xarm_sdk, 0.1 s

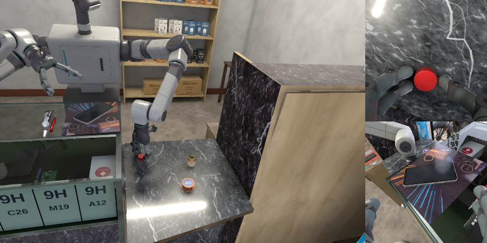R 509 -39 320, 42 68 -60, 79 -60 -13, 126, tips 0 -75 146, 12 74 147, -12 74 147. L 621 251 16, 0 0 -100, 87 50 0, 35, tips 0 26 145, 12 -26 146, -12 -26 146. Camera 1473 184 721, -82 24 -51, 22 97 9
right.set_servo_cartesian([509.5, -39.1, 319.8, -168.0, -52.3, 43.2])
right.set_gripper_position(850)
right.move_thumb(0.0, -74.9, 145.6)
right.move_index(11.5, 73.6, 146.7)
right.move_middle(-11.5, 73.6, 146.7)
left.set_servo_cartesian([620.7, 251.4, 16.3, -179.9, 0.1, 119.8])
left.set_gripper_position(238)
left.move_thumb(0.0, 26.4, 145.3)
left.move_index(11.5, -26.1, 146.3)
left.move_middle(-11.5, -25.9, 146.4)

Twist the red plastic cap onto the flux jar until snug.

right.set_servo_cartesian([509.5, -39.0, 319.9, -168.1, -52.3, 43.3])
left.set_servo_cartesian([620.7, 251.7, 15.9, -179.9, 0.1, 119.8])
left.set_gripper_position(186)
left.move_thumb(0.0, 22.3, 145.3)
left.move_index(11.5, -22.2, 146.3)
left.move_middle(-11.5, -21.9, 146.4)
